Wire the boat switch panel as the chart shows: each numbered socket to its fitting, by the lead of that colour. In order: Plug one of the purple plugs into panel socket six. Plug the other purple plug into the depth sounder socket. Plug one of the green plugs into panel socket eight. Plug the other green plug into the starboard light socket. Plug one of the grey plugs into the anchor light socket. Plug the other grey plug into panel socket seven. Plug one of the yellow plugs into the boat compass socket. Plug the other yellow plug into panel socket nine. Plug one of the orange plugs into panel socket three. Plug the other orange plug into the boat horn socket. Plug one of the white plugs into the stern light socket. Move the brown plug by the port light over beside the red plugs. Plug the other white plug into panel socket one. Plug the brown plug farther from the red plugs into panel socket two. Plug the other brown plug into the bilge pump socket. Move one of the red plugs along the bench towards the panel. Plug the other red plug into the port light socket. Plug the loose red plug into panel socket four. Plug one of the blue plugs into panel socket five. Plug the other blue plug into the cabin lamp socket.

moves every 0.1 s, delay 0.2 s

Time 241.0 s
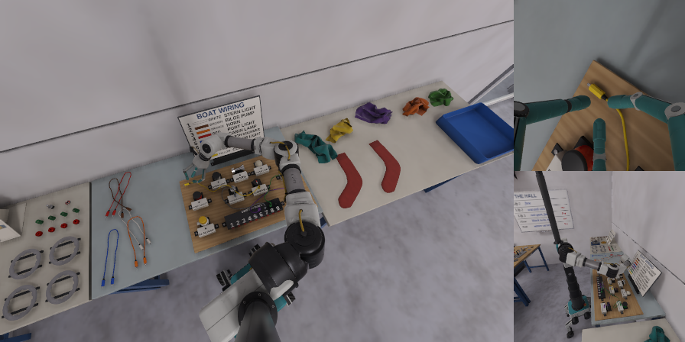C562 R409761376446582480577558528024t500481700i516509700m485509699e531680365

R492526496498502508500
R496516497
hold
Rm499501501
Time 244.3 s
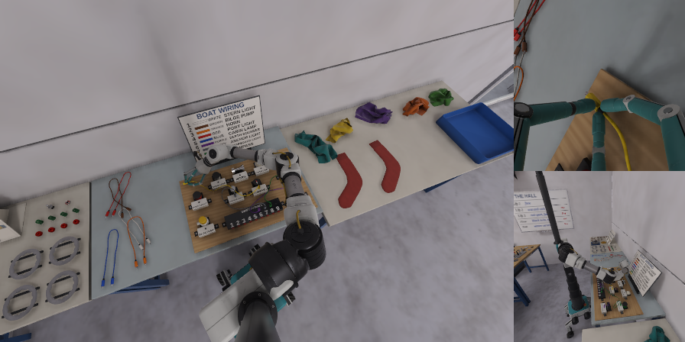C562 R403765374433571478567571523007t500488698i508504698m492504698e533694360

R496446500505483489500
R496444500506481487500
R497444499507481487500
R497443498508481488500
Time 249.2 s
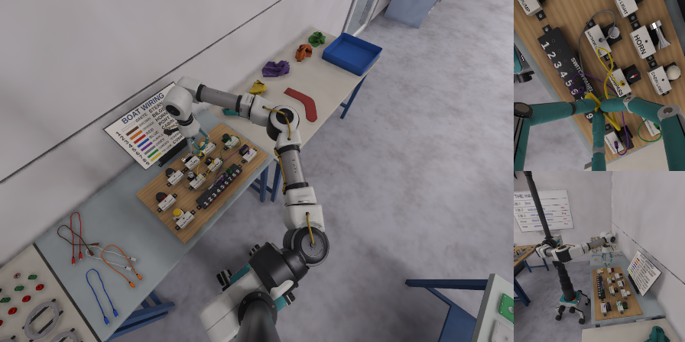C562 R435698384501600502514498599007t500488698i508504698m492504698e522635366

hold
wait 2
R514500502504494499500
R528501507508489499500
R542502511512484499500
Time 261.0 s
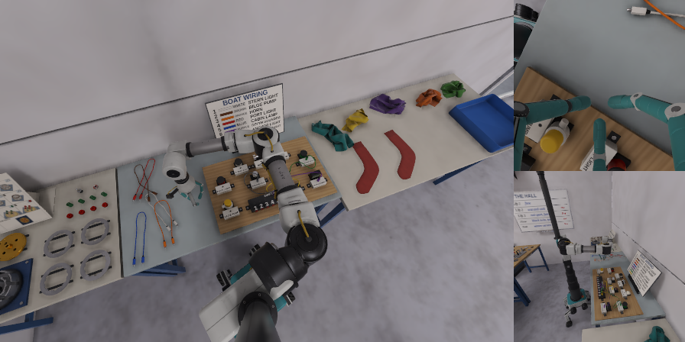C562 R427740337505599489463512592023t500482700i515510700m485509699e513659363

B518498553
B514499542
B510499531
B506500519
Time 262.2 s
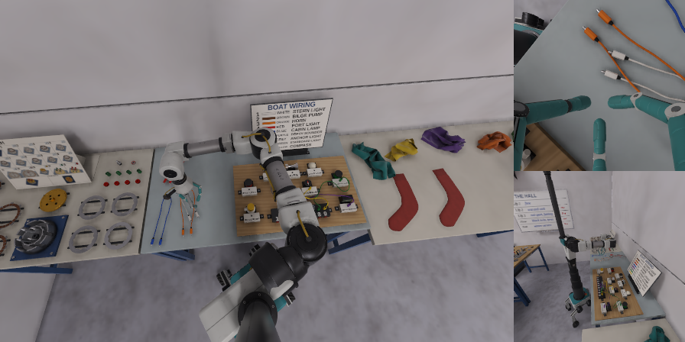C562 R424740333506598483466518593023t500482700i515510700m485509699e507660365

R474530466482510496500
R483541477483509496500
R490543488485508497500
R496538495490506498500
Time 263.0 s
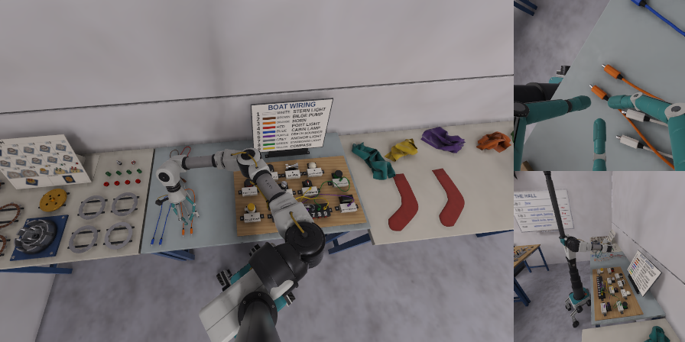C562 R413758317509587451485549586023t500482700i515510700m485509699e495681356

hold
hold
R502510495492500499500
R503520491485501497500
R505530488479501496500
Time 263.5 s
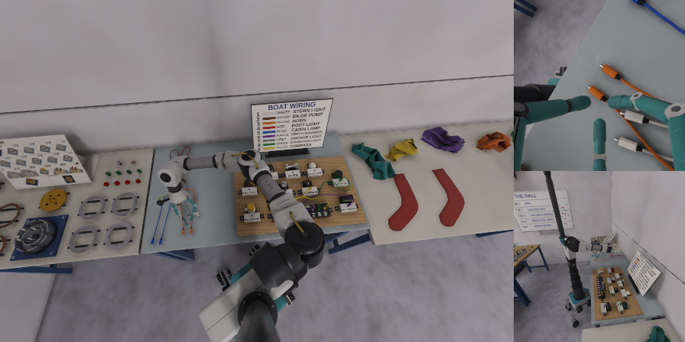C562 R413760317508587451485550585023t500482700i515510700m485509699e495682355

R503531488480501497500
R503530490486501498500
R502525492
R501516495
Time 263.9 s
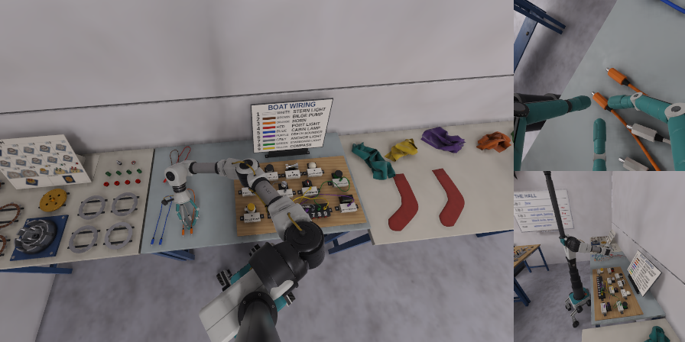C562 R415769313511573433488568572023t500482700i515510700m485509699e493692350

hold
hold
Rm499502501
Ri501503501m499503501
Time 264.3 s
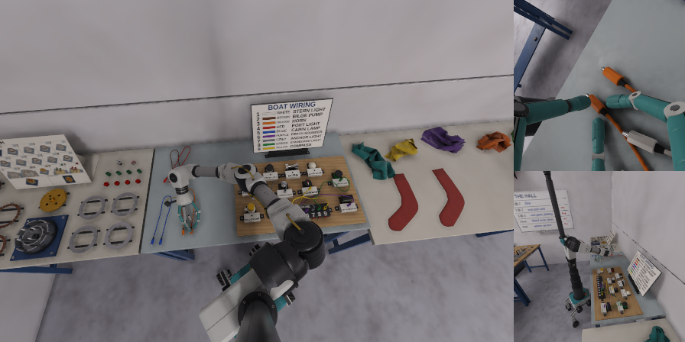C562 R415773312511570430489571570022t500482700i515507699m485507699e491697347

Ri501504501
Rt500505500i487495498m513496498
hold
Ri489496498m510497499
Ri492499498m506499499
Rt500502500
R500500499i491499498
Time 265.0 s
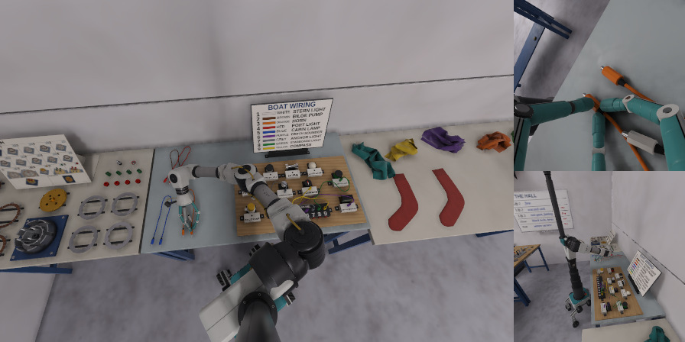C562 R415774312511571430489571570008t500486700i508503698m492504698e492697346

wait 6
R500499499
hold
R500497499
R500494498
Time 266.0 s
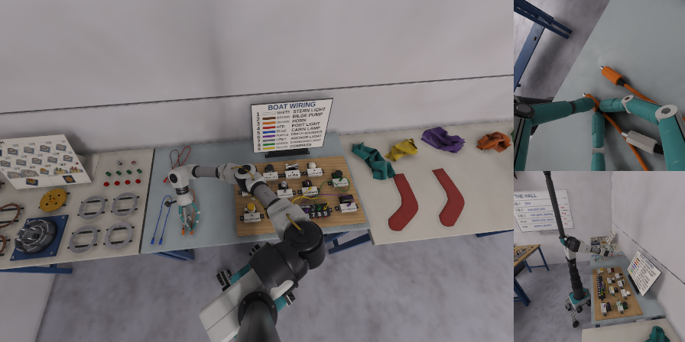C562 R415774312511571430489571570008t500486700i507503699m492503698e491697347

R500490498
R500486498
R500489499
R500493499
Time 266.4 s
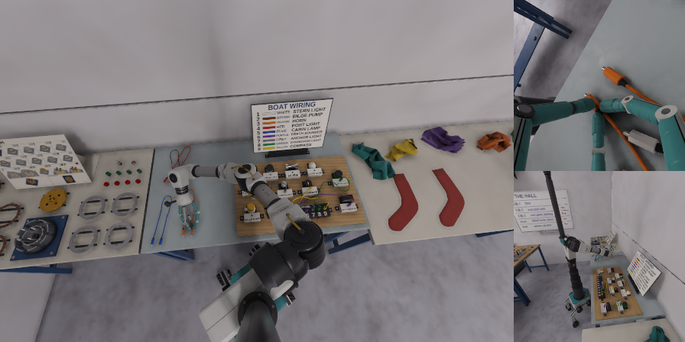C562 R415773312511571430489571570007t500487700i507503699m491504699e492696347

hold
hold
hold
R500486498502500500500
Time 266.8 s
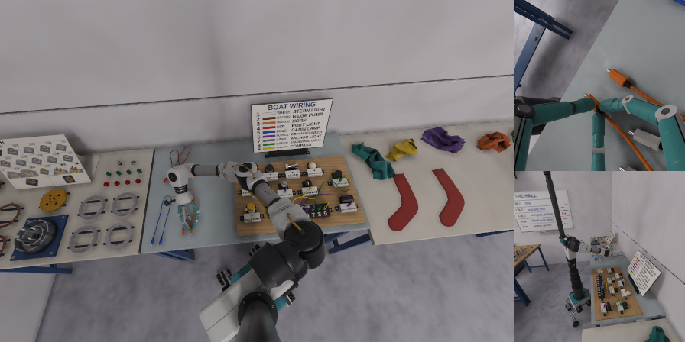C562 R415770312511571430489571570007t500487700i507503699m491504699e493695348

R500472498504500501500
R500456497510500502500
R501449496516500502500
R501445495521500503500e512451525
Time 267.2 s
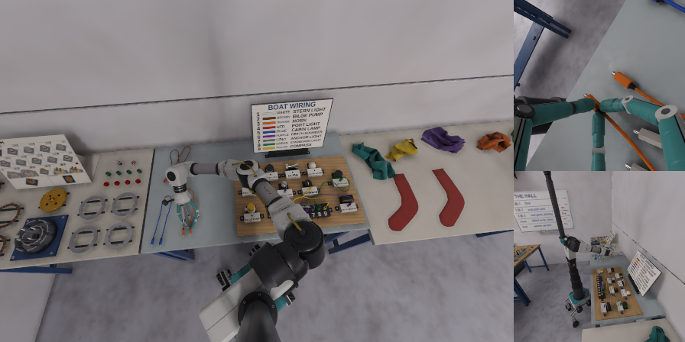C562 R415765312510573432489569572007t500488700i507503699m491504699e494693350

R501444494523501503500e507449521
R501444494524501503500e503445517
R501445493523501503500
R502445494524501503500
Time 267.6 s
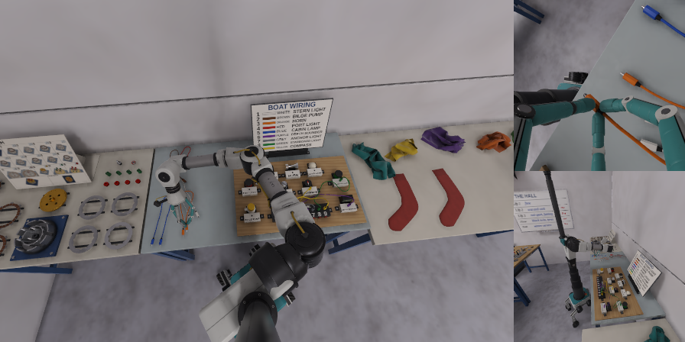C562 R415750312508585449487552584007t500488700i507503699m491504699e498679358

R503445494523500503500
R505445496524500503500
R508449497523500503500
R515464502524501503500
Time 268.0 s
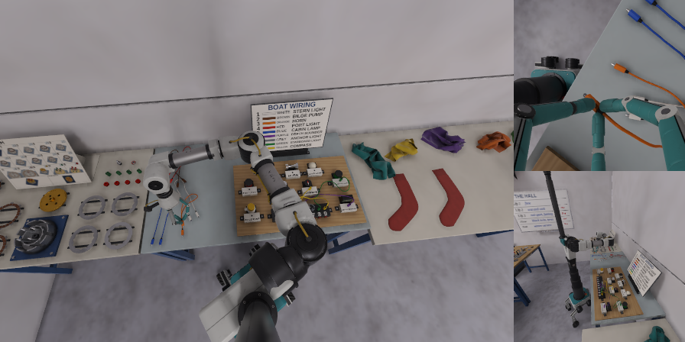C562 R416730312503597478486523596007t500488700i507503699m491504699e496660361

R524484506523501502500
R529506509523501502500
R528520509521501502500
R519519506515500502500
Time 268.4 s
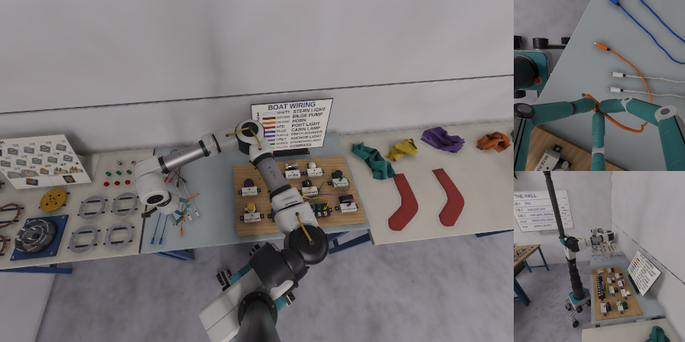C562 R421720316499600505487495599006t500488700i506503699m491504699e495644361

hold
R502502500502500500500
hold
hold
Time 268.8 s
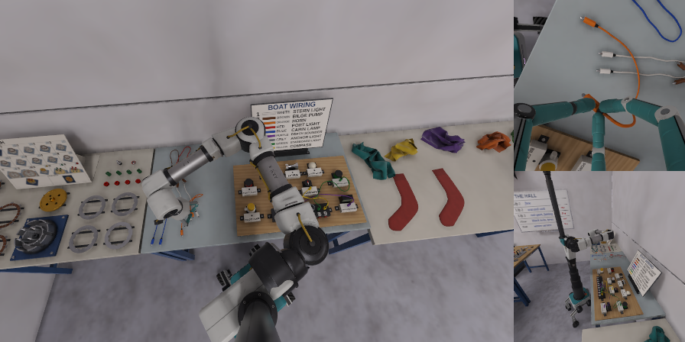C562 R427725319497598521488478597006t500488700i506503699m491504699e496641361

hold
hold
B499498499
B494492496
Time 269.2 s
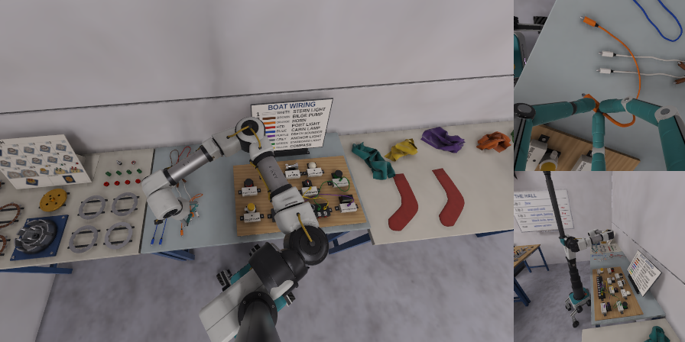C562 R427725319497598521488479597006t500488700i506503699m491504699e496641360

B487483491
B480473485
B474464480
B468457476
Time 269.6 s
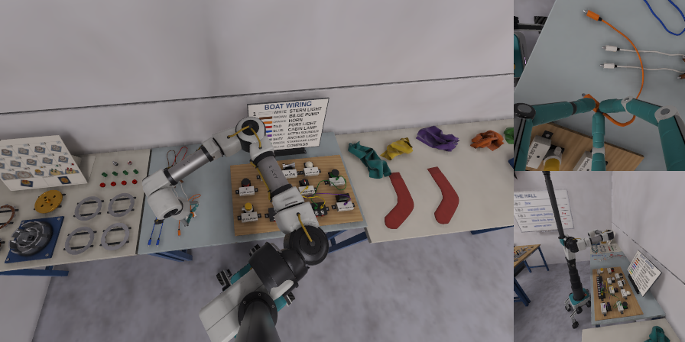C562 R429725320498598521487479597006t500488700i506503699m491504699e497641362

B463452473
B460448471
B458446470
B458445469
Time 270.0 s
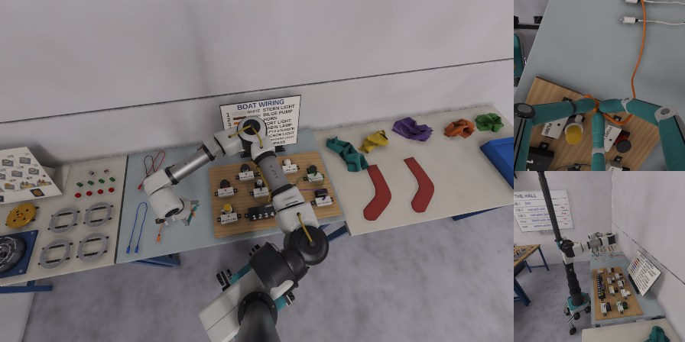C562 R429725320497598521488479597006t500488700i506503699m491504699e494641362

B458446469
B460448470
B462452472
B467457475
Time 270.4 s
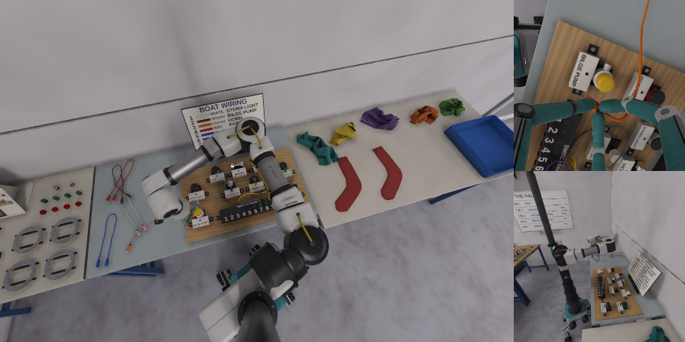C562 R427725319497598521488479597006t500488700i506503699m491504699e491641360

B473464480
B479472485
B486481489
B493491494
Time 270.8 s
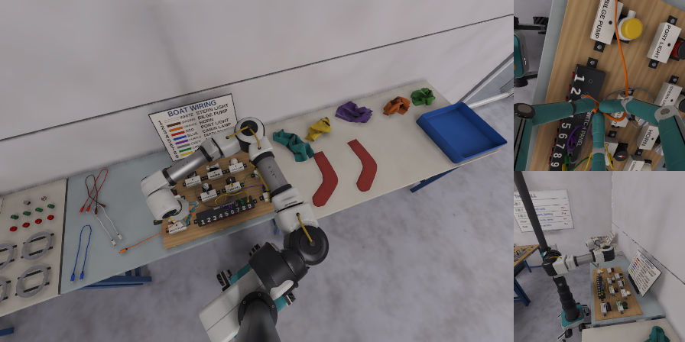C562 R425725318497598521488479597006t500488700i506503699m491504699e490641359

hold
hold
hold
hold
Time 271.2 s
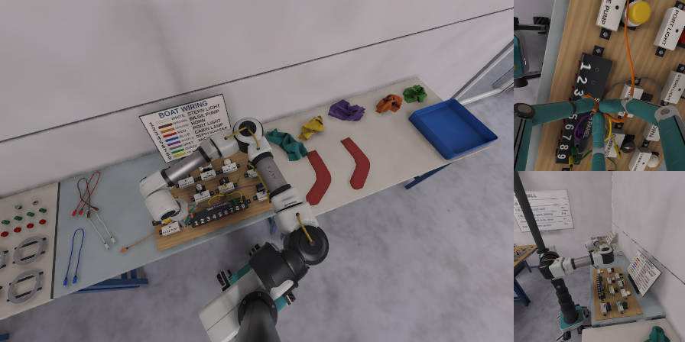C562 R424725317497598521488479597006t500488700i506503699m491504699e491641358

hold
hold
hold
hold
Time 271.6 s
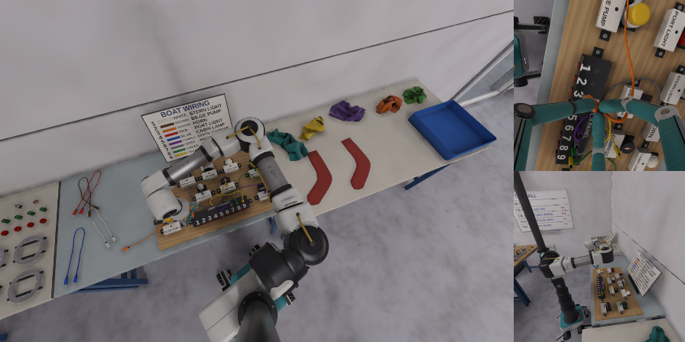C562 R427725319497598521488479597006t500488700i506503699m491504699e495641360

hold
R507510502507500501500
R514521505514501502500
R519530507520501502500
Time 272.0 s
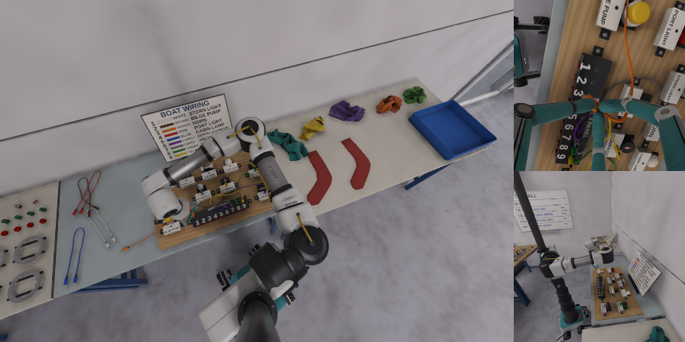C562 R427725319497598521488479597006t500488700i506503699m491504699e496641361

R520533507522501503500
R518536507522501503500
R515539505522501503500
R511541502522501502500
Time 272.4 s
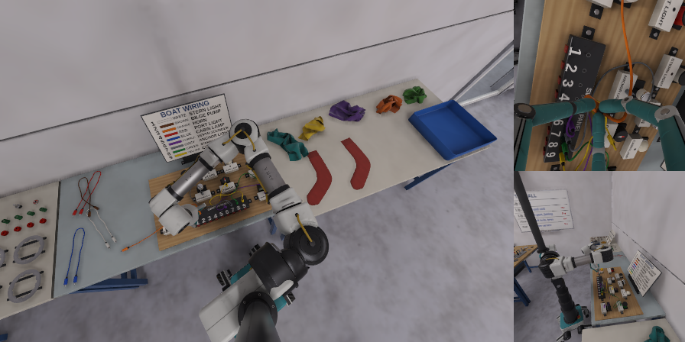C562 R433735323494591542490458590006t500488700i506503699m491504699e491642358

R507541500521500502500
R503536498516500502500
R502528498511500502500
R501517498
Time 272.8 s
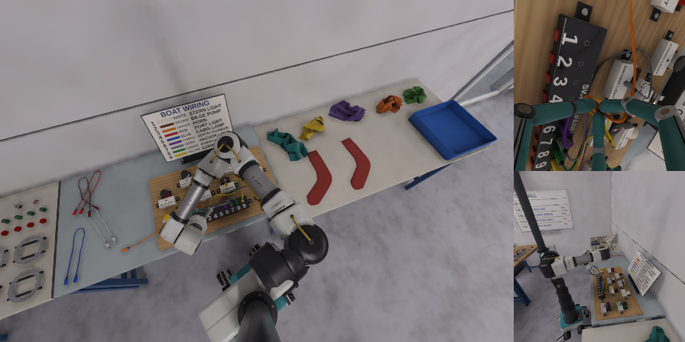C562 R437748326492577563492437577006t500488700i506503699m491504699e479649352

hold
hold
hold
hold
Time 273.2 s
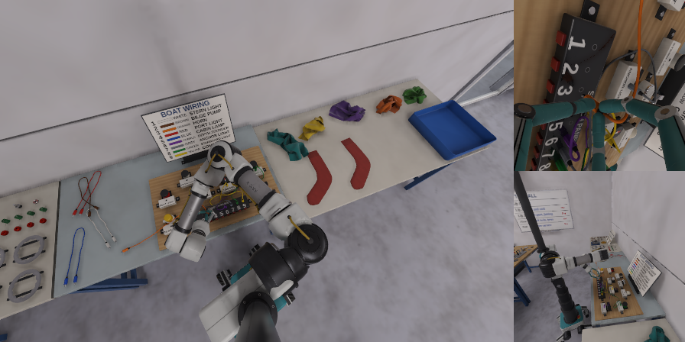C562 R437754327492573568493431572006t500488700i506503699m491504699e473655347

hold
hold
hold
hold
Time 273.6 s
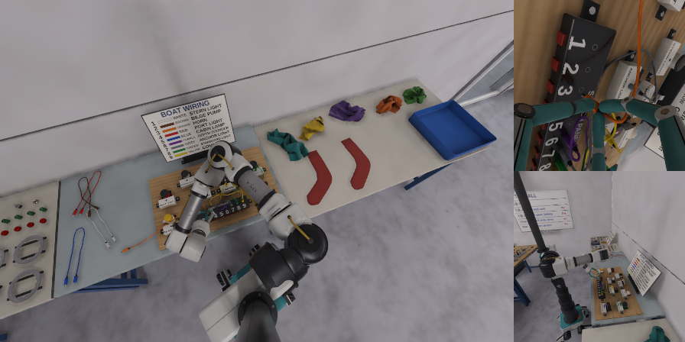C562 R437754327491573568493432572006t500488700i506503699m491504699e473655347

R500503500503500502500
R500507502506500504500
R501510502506500504500
R500509500
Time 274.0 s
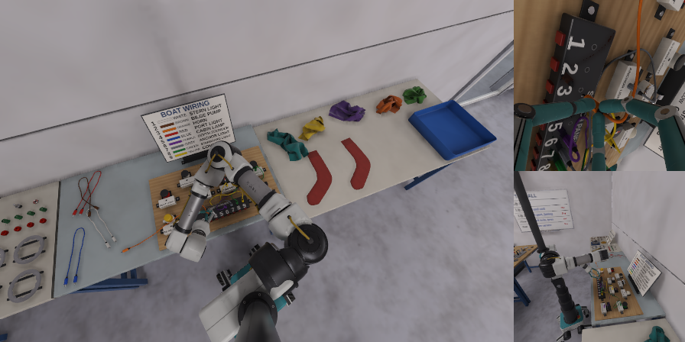C562 R437754327491572568493431572006t500488700i506503699m491504699e473655347

R500507499
R500506499
R500505498
R500506498
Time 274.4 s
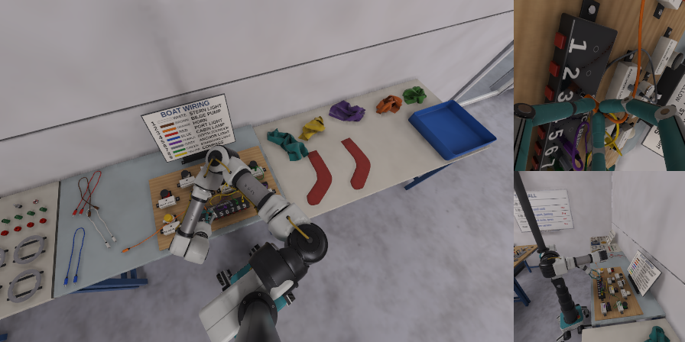C562 R437757328489568572496427568006t500488700i506503699m491504699e471658345

hold
R500503498
hold
hold
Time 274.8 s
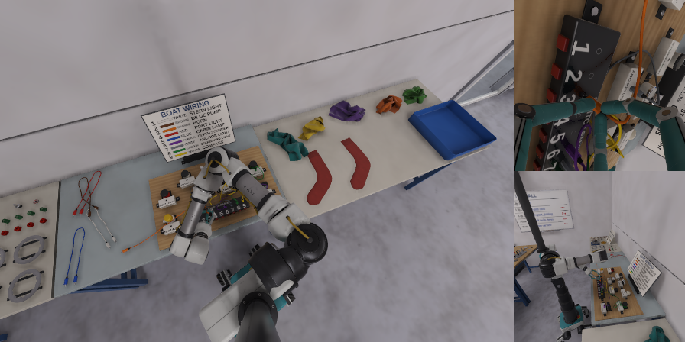C562 R437759328489568572496427568008t500488700i506506699m492507699e470659345

R501504497
R502506495
R502509494
R502511494t500499500
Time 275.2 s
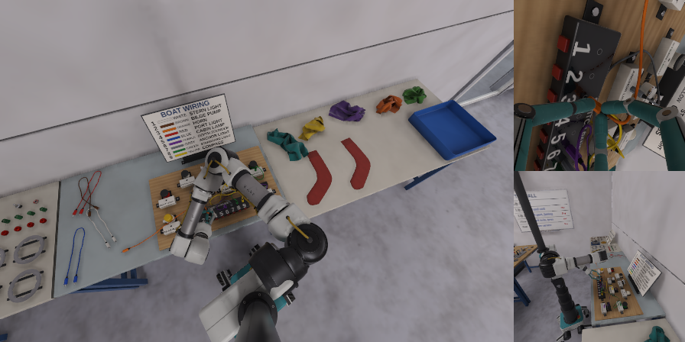C562 R437759328489568572496427568008t500488700i506506699m492507699e470659345

R501513495i493493497m506493498
R501514496i493490497
R500512498
Ri492491498m506492498
